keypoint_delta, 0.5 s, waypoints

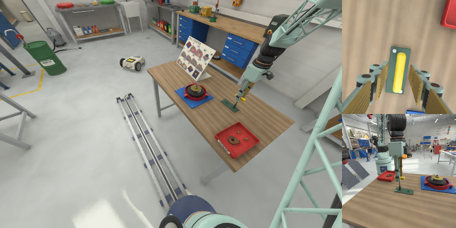R 507 569 613, 0 100 0, -85 0 -52, 45. Base. Camera 696, 0 78 62, 100 0 0

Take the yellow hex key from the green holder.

R500500500461499477537500523 B500500500
